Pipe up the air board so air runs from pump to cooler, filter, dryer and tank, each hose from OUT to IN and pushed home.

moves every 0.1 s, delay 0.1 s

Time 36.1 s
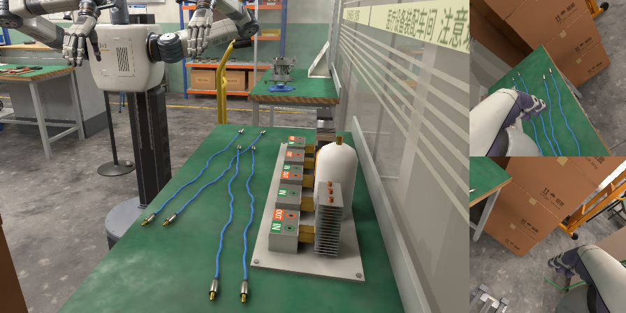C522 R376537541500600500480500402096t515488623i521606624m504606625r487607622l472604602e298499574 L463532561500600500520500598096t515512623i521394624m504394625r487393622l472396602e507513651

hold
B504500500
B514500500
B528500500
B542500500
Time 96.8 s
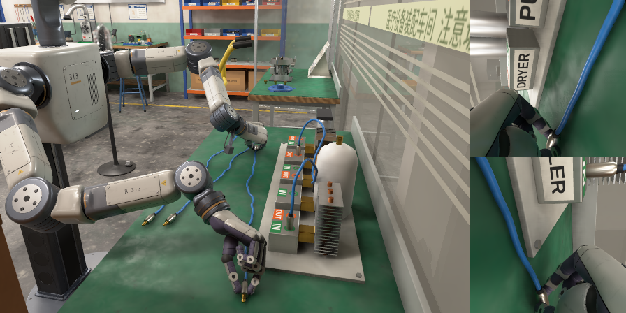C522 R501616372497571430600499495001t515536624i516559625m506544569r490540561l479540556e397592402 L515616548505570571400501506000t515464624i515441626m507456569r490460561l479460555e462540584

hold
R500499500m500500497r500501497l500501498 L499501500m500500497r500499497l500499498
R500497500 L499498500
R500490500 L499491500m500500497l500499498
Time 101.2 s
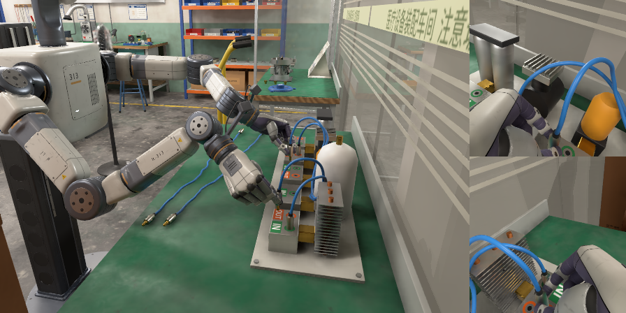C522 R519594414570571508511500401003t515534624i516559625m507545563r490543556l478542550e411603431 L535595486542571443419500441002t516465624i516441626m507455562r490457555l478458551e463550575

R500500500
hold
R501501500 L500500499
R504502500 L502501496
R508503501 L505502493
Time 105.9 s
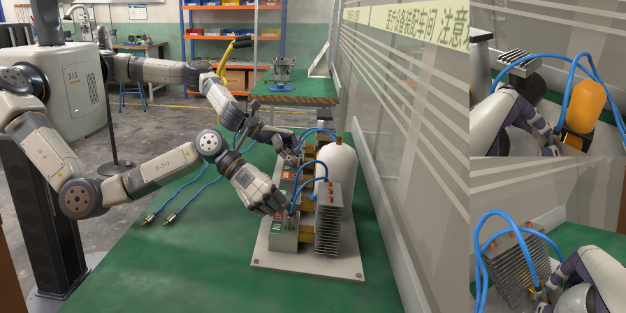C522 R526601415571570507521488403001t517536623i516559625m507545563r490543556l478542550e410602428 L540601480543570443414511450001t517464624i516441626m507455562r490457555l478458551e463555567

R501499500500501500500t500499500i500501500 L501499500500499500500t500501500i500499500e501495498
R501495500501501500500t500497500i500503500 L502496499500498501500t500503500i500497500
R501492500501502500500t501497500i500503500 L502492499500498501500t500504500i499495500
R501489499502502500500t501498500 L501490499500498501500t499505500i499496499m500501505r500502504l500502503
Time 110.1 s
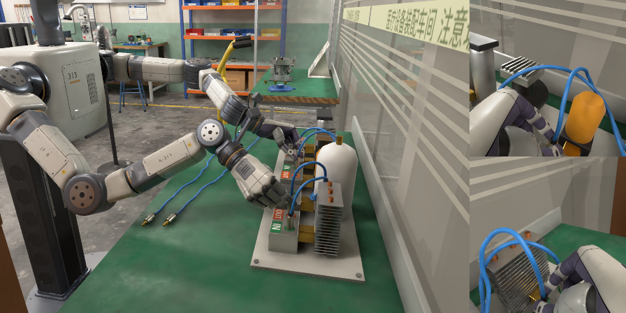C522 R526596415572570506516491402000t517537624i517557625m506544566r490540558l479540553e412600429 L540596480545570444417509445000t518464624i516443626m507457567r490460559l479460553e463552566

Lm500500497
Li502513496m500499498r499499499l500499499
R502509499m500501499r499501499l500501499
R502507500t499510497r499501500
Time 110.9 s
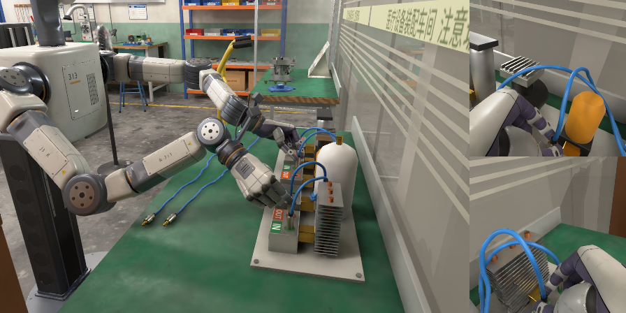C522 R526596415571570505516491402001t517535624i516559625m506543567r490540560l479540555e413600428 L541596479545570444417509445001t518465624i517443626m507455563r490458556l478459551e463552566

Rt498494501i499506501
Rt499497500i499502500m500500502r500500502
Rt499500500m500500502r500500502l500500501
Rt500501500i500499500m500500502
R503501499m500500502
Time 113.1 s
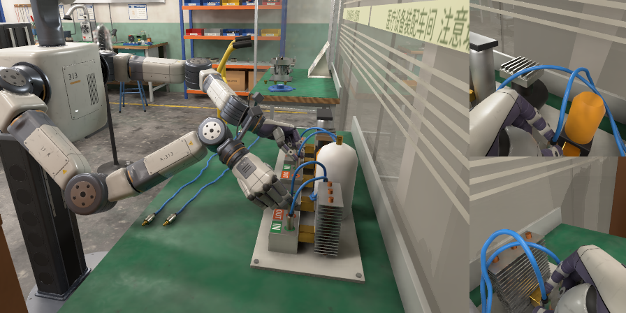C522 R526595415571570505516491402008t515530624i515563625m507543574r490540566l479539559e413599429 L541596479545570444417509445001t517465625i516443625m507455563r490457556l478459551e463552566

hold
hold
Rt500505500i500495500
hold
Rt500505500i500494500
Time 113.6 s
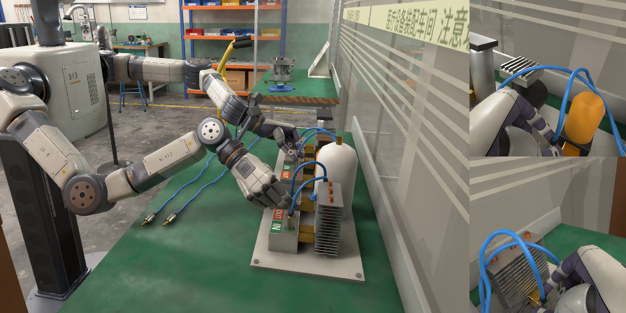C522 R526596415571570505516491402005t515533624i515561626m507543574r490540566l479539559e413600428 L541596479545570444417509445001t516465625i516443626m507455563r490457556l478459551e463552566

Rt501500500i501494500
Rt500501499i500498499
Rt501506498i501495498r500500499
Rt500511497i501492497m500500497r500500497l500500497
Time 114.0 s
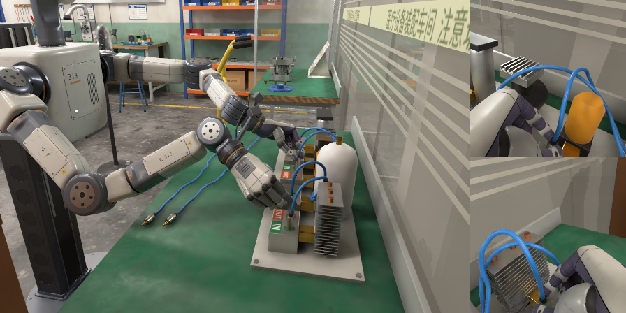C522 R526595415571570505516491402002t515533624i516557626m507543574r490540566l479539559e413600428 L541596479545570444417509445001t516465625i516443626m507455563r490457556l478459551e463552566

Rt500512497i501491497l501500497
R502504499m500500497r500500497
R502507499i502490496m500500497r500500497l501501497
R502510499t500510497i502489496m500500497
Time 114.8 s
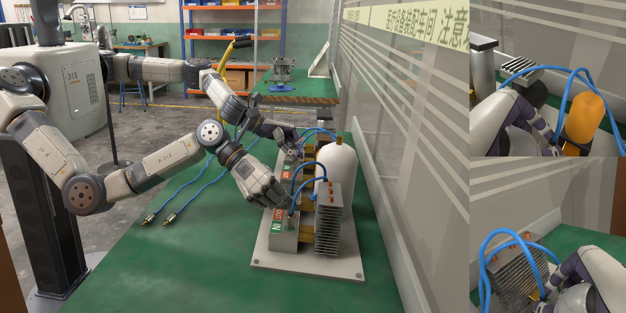C522 R526596415572569505516491402000t517537624i517557625m507543567r490540559l479540554e412600429 L540596480545570444417509445001t516465625i516443626m507455563r490457556l478459551e463552566

hold
Rm500501498l500501499
R503513499t499513496i502486495r500501499 Lt495486495i503516494
R504516499t500522491i503478490r499502500 L502514499t496477491i504524489m500500501r500500501
R504519499t501526489i504474488r499502499 L503517498t497473488i505528486
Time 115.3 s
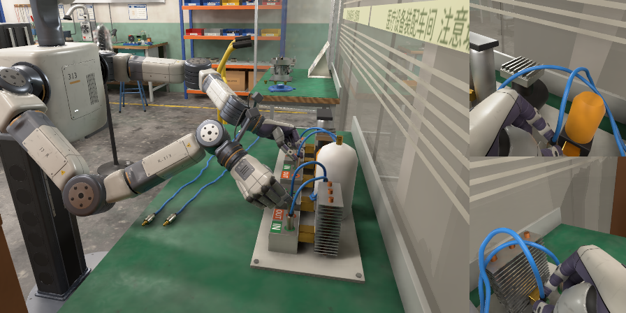C522 R526596415572569505516491402000t518537624i517557625m507544564r490541557l478541552e412600429 L540596480545570444417509445001t516465624i517443626m507455563r490457556l478459551e463553566

R504521499i503474487 L503519498t502472488i504527487
R504523498m500501499l500501499 L504521499r500500499e499504497
Lm500500499
hold
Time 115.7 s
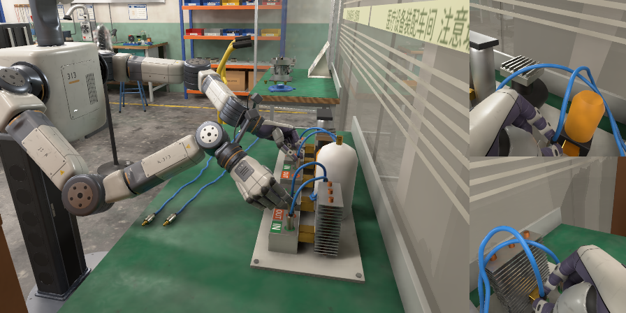C522 R526597415573568505516490402000t519538623i518557625m507545563r490543556l478541551e412601429 L540597479545569444417510445000t518463624i517444626m507455563r490457557l478459551e463553565

hold
R505524499
R505525499
R505526499
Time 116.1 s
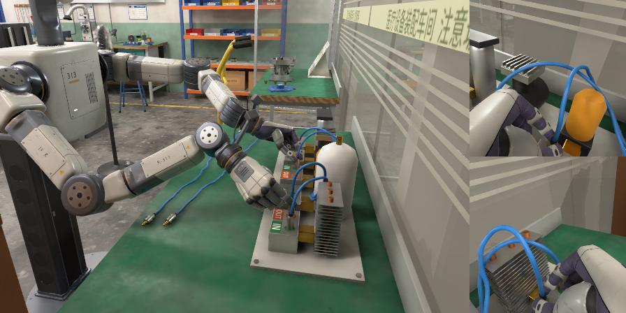C522 R526597415573568505516490402000t520539623i518557626m507545563r490543556l478542551e412601429 L540597480545569444417510445000t518463624i517444626m507455563r490457556l478459551e463553565

R505526499
hold
hold
hold
R505527499t499526488i504471485
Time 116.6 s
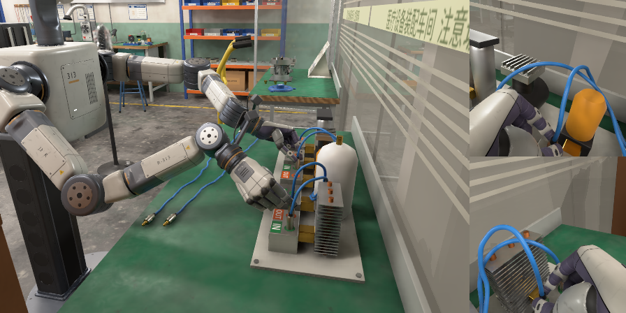C522 R526597415573568505516490402000t520539623i518557626m507545563r490543556l478542551e412601429 L540597480545569444417510445000t518463624i517444626m507455563r490457556l478459551e463553565

R505528499t499527487
R505529499
Ri505470485
R504530499
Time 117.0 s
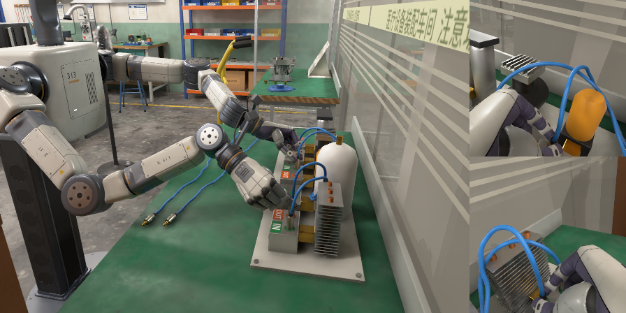C522 R526597415574567505516489402000t520539623i517557625m507545563r490543556l478542551e412601429 L540597480545569444417510445000t518463624i517444626m507455563r490457556l478459551e463553565

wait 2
R504531499t499530485i505468482
R505532499i506467482
R505533499
hold
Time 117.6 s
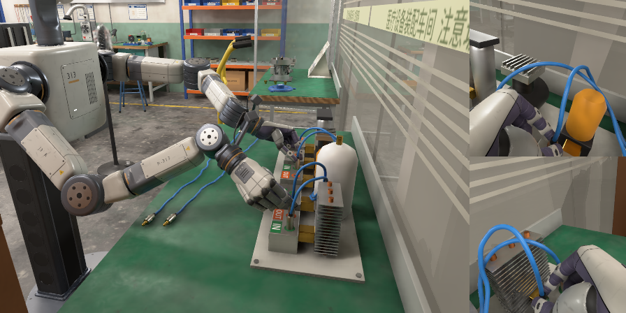C522 R527597415574567505516489402000t521539623i517557625m507545563r490543556l478542551e411601429 L540597480545569444417510445000t518463624i517444626m507455563r490457556l478459551e463553565

R504533499
hold
hold
R504535499t499532483i506465480
R504535499t500533482i507465479
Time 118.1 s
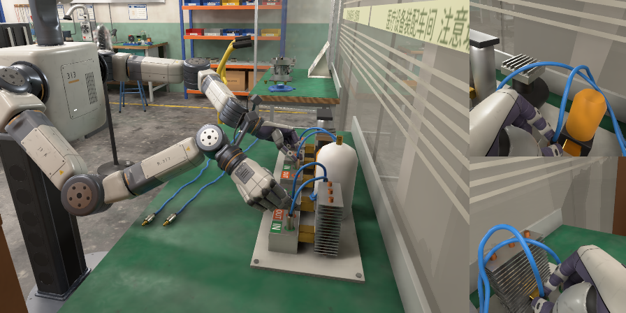C522 R527598415574567505516489402000t521539623i517557625m507545563r490543556l478542551e411601429 L540597480545569444417510445000t518463624i517444626m507455563r490457556l478459551e463553565

R504533499
R504534498
hold
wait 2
R504531498 L504515497
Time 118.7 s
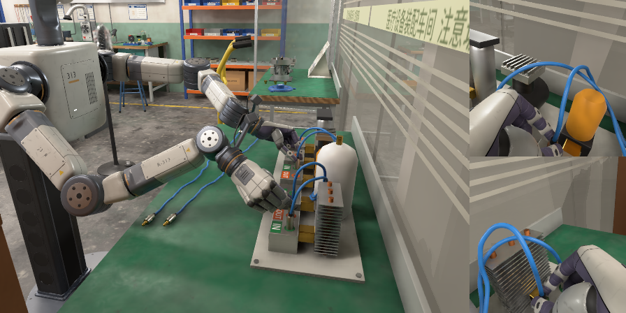C522 R527598415574567505516489402000t522539623i517557625m507545563r490543556l478542551e411602429 L540597480545569444417510445000t518463624i517444626m507455563r490457556l478459551e463553565

R504528499 L504512498
R504522499 L503507498
R503515499 L503503498
R502507500 L502499499t500482492i503519491m500500502r500501502l500500501
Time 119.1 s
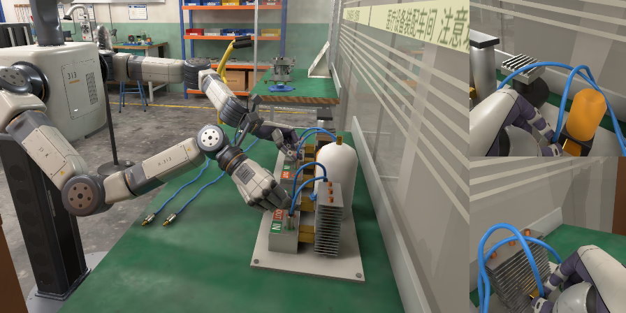C522 R527598415573568505516489402000t522539623i517555625m507545563r490543556l478542551e412601429 L540597480545570445417509445000t517463624i517444626m507455562r490457556l478459551e463552566

R501501500i507467480e503496497 L502496499t498498498i500503498m500501506r500501504l500501503
R500497501t497523489i505477488m500500502r500499502l500499501 L501495499t498509500i498491500m500503508r500502508l500501505
R499495501t495502498i501497498m500499507r500498506l501498505 Lt498510500i498489500m500501509l500501504
Rt493485503i498514502l501497506 L498497502t499510501i498488501m500502504
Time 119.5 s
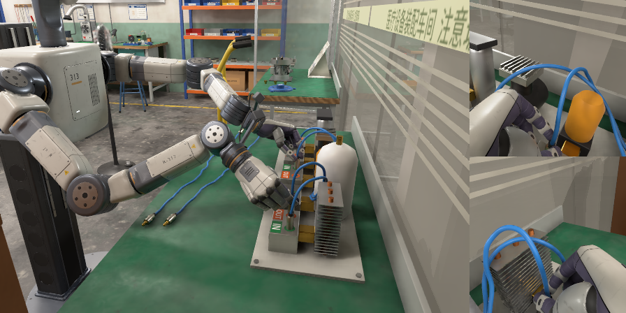C522 R528597415571570505516491402000t521544621i517551623m507545565r490542558l478541552e413600429 L541596479544571445417508445007t515469624i516438625m507457571r490459563l478460556e463551566

R496496499t493482503i498516502m499499508r500499507l501498506 L497498502t500504500i499495500m500500502r500500502l500500502
R495498499t494482503i498516502 L494497506t500501500m499499502r500500502
R494498499t498492501i499507501m500499504r500499503 L491496510i500501500m499499502
R488496500t500499500i500501500m500500502r500500502l500500502 L484493516t500499500l501500501e500491524
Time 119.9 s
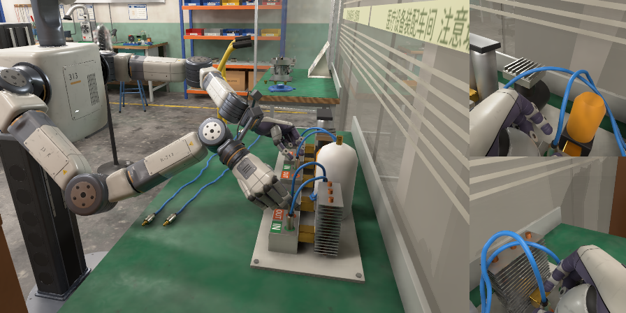C522 R527596415571570505516491402015t514526625i515567625m506544573r490541565l479539558e413599429 L539595481544571445417509445014t515473624i515433625m506457573r490459565l478460557e463551567

R479493500i500498500m500500501 L477489520l501501502e500488527
R469489500499500500500 L473487525502501500500e499486532
R462488501499499501500 L473490528505502501500
R462489503497498504500 L480494531509504501500
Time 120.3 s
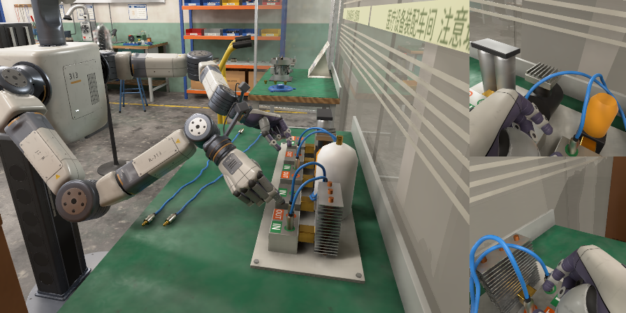C522 R515592415571571505517490402014t515527624i515567625m506544574r490541566l478539560e406604425 L529590491544572446416510446013t515473624i515433626m506457574r490459566l479461559e463546581

R464492505495496507500 L487499534513506502500
R470497506493495511500 L494502537516507503500e494486527
R476501506491493513500 L498505538517507503500e493485526
R480504506490492515500 L501505538517508503500e492484525
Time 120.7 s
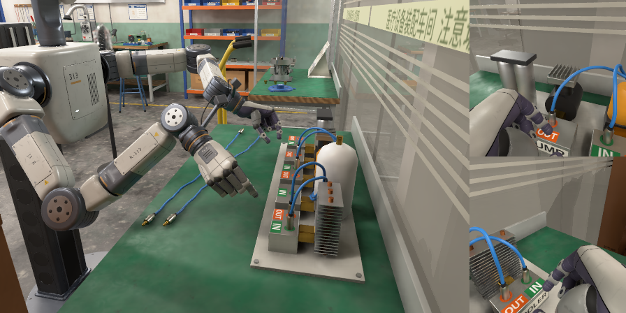C522 R503590417561579503524484404014t515527624i515567625m506544574r490541566l478539560e402605420 L525590505537583458412517456013t515473624i515433626m506457574r490459566l479461559e461540593

R482506506490492516500 L501506538517508503500
R482506507490492516500e499492487 L501505538518508503500
R482506507489492516500 L500506538518507502500
R482505507489492515500 L501506538518507502500
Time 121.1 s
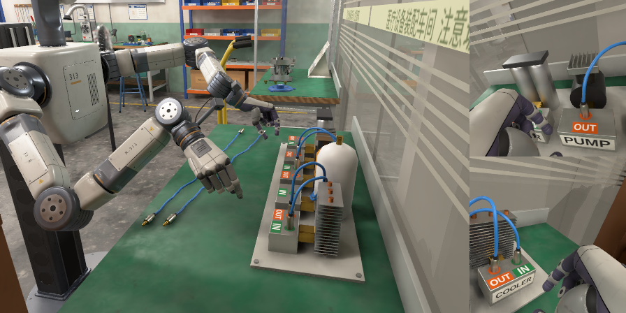C522 R495592419545589497537478410014t515527624i515567625m506544574r490541566l478539560e401603417 L525593519531591473408522469013t515473624i515433626m506457574r490459566l479461559e458537600

R483505507489492515500 L500507538518508503500e491490518
R482506507490492516500 L500506538518508503500e491488516
R482507507490492516500 L500506537517508503500
R482507507489492516500 L500506537517507502500
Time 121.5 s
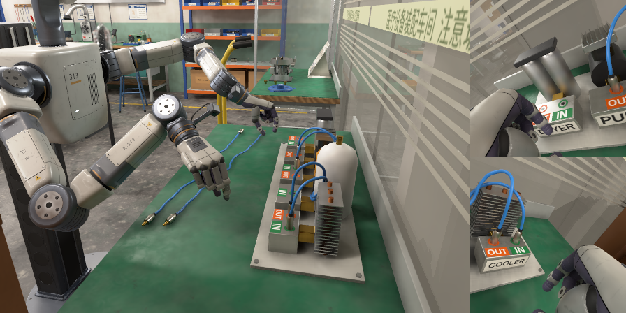C522 R487595421524596486553475419014t515527624i515567625m506544574r490541566l478539560e401599412 L524595537525597496404525486013t515473624i515433626m506457574r490459566l479461559e453532608

R482507507489491516500 L500507538518507502500
R482507507489492516500 L500507538518507503500e491492513
R483506509490492515500e502500501 L500507537517508503500
R485505508490492513500e501527533 L500505533516507502500
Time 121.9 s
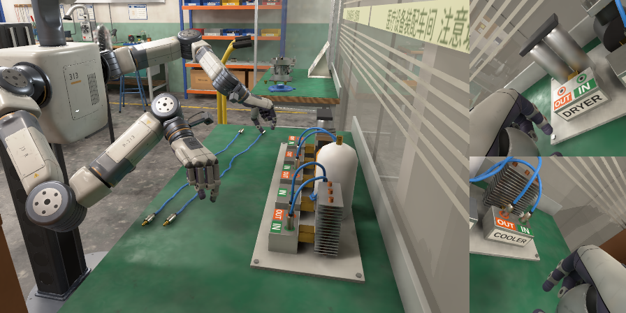C522 R479598424506596473567476430014t515527624i515567625m506544574r490541566l478539560e401598411 L524598552522596516403522502013t515473624i515433626m506457574r490459566l479461559e450530614

R486505506492493512500e499540552 L500506530514506502500
R484508505492494513500e496538554 L500505530514506502500
R483508505490494514500e496527544 L500507533515506502500e492509515
R482509507489493515500e494522539 L500507536517507502500
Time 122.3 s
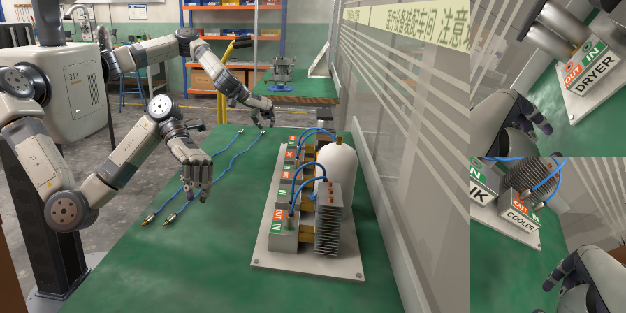C522 R472600426493592462577481439013t515527624i515567625m506544574r490541566l478539560e400612430 L524600565522592533403518515013t515473624i515433626m506457574r490459566l479461559e447530619

R482508508489492516500e493518533 L500508538518507503500e490512517
R482507508489492516500e491514527 L500507538518508503500e489511517
R481508507489492516500e490513522 L499508538518508503500
R482508507489492515500e489511518 L499507536517507502500e488510516
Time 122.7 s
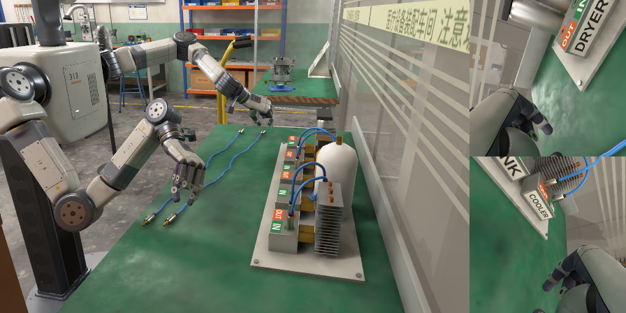C522 R465602428481584449585489449013t515527624i515567625m506544574r490541566l478539560e397617439 L524602579523583550404510527013t515473624i515433626m506457574r490459566l479461559e444534624

R483507507490493513500e489510514 L499506533515506502500e489510514
R486506506492494511500e490507510 L499506528512505502500
R490505504494496508500e493505507 L500505520509504501500
R495503502497498505500e496503504 L500503511506503500500
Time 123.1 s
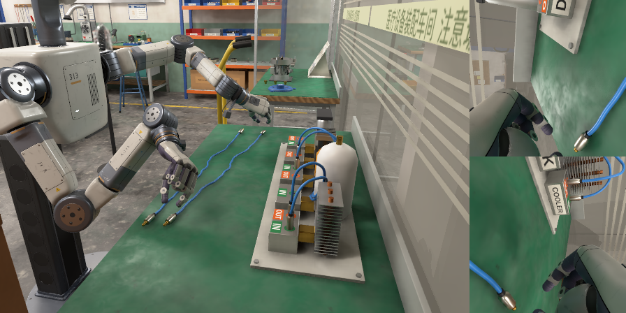C522 R459604430473573437591498458013t515527624i515567625m506544574r490541566l478539560e393621445 L524604592525573563406501535013t515473624i515433626m506457574r490459566l479461559e439537629

L500501505
R499500500500500501500
hold
hold
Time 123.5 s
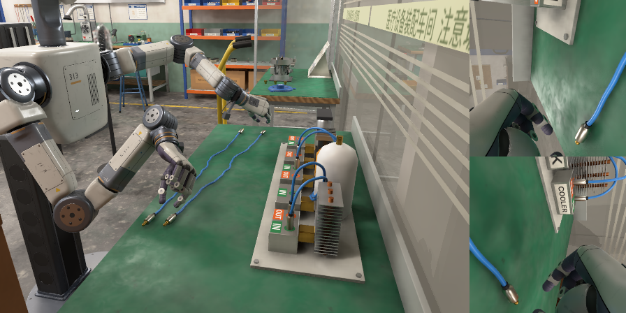C522 R458605430471571435591500459013t515527624i515567625m506544574r490541566l478539560e392621446 L524605594526571565407500537013t515473624i515433626m506457574r490459566l479461559e438537630

hold
hold
hold
R499498500
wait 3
R500507500500499500500 L501507499
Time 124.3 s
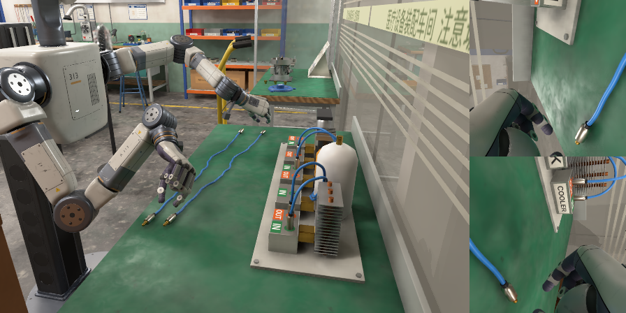C522 R457604430471571435591500459013t515527624i515567625m506544574r490541566l478539560e392621446 L524605594526571565407500537013t515473624i515433626m506457574r490459566l479461559e438537630

R500514501500498500500 L501514499500501500500
R499523501500497500500 L501521498
R499526502500497500500 L501524499500502500500
R499523501 L500521499
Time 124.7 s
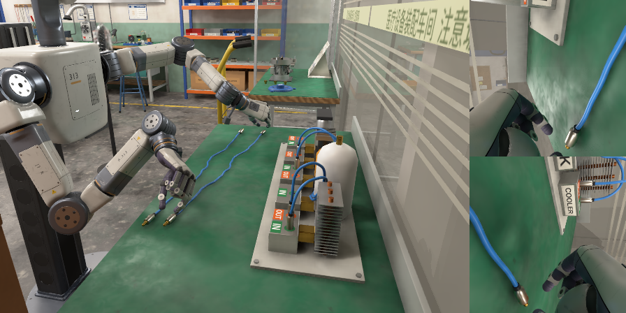C522 R457612430473571435593500462013t515527624i515567625m506544574r490541566l478539560e386624446 L524612594527571565408500539013t515473624i515433626m506457574r490459566l479461559e440540629

R500516500500499500500 L500516500
R500510500 L500510500e500509501
R500507500 L500507500e499510502
hold
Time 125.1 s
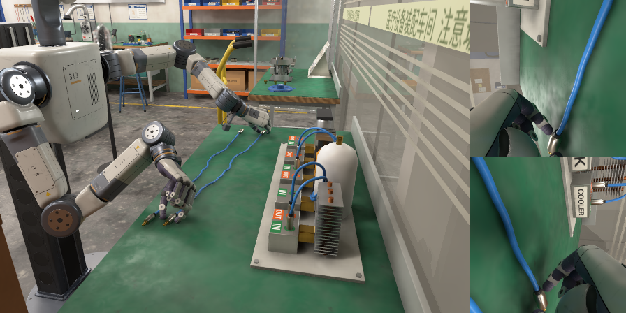C522 R457616430474571434593500463013t515527624i515567625m506544574r490541566l478539560e383624446 L524616594528571565408500539013t515473624i515433626m506457574r490459566l479461559e440544629

hold
Li500501500
Rt500504500i500495500 Lt501497501i501506500
hold
Rt501505500i501494500 Lt501496500i501507499
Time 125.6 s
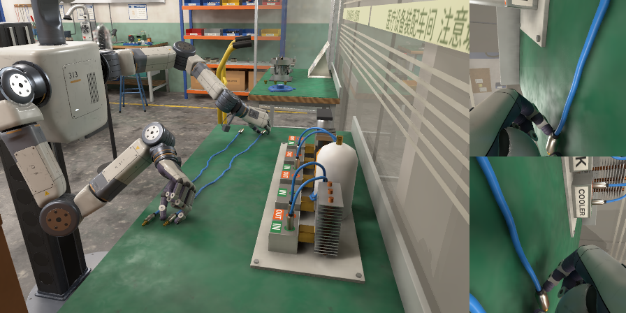C522 R457617431474571434593500463010t514529624i515566626m506544574r490541566l478539560e383624446 L524616594528571565408501539011t514471625i515434626m506457574r490459566l479461559e440544629

R500501500500500500500t501504500i501493500 Lt501494499i501508499
Rt501504500i501492499 Lt501493499i501508499
Rt500504500i501491499 L500502500
Rt500505500i501491499 Li501507499
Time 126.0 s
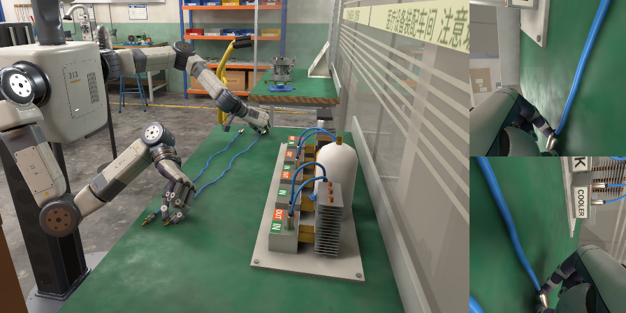C522 R457616431474571434593499463005t515533625i515562626m506544574r490541566l478539560e383624446 L524616593528571565408501539004t515466624i515439626m506457574r490459566l479461559e440544629

Rt500503500i501493499 Lt500496499i501508498
Rt501510497i502486495m500500499r500500499l501500499 Lt502485494i503519493m500500497r500500497l500500498
Rt503521491i505476489m500500497r500500497l501500497 Lt503474489i505528487
Rt504529487i506468484 Lt504473488i506530485m500500497r500500497l501500497
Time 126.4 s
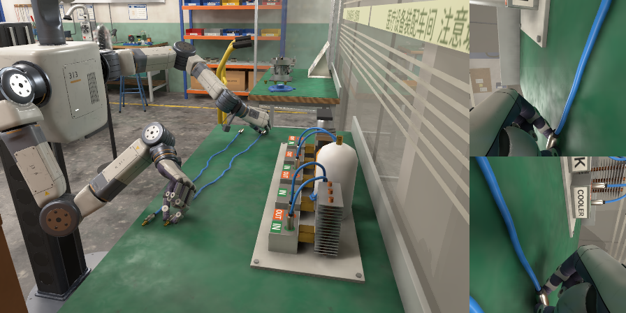C522 R457616430474571434593499463002t515535624i515559626m506544573r490541565l479539559e383624446 L525616593528571565408501539001t515464623i516440626m506456572r490459564l479461558e440544629

Ri506470485m500500497r500500497l501500497 Li506530485m500500497r500500497
Ri506469485m500500497r500500497l501501497 Lm500500497r500500497l501499498
Rm500500497 Lm500500497r500500497l500500498
Rm500500497r500500497l500500498 Lm500500497r500500497l500500498
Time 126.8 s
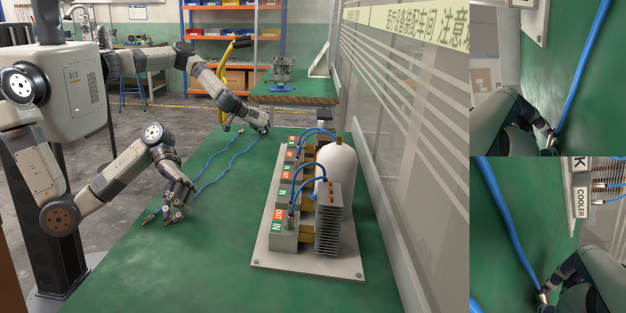C522 R457616430474570434593499463001t515536624i516559626m506544569r490540561l479540555e383624446 L525616593528571565408501539001t515464623i516441626m506456569r490460561l479460555e440544629

Rm500500497r500501497l500500498
Lm500500497r500499497l500499498
Rm500500497r500501497l500501498 L499501501
R499499500 L499499501m500500497l500499498
R500495500 L499495501
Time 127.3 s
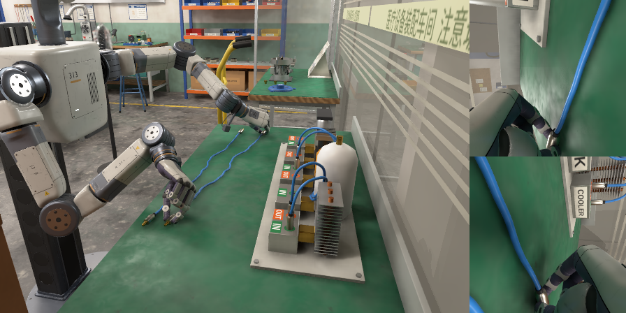C522 R457616430474570434593499463001t515536624i516559626m506544566r490541558l479540552e383624446 L524616593528571565408501539001t515464623i516441626m506456566r491459557l479460553e440544629

R501487500m500501497r500501498l500501499 L500487500500499500500t502477491i505527488m500499498r499499499l500499499
R504478499500500499500t503521492i504476490 L502478499499498499500t501485495i503519493m500499498l500499499
R508469498501500497500t501513496i502484495l500501499 L504469498497496498500t501489497i502515495
R514463497501499494500r500501499 L506463498496494497500t501488496r500499499
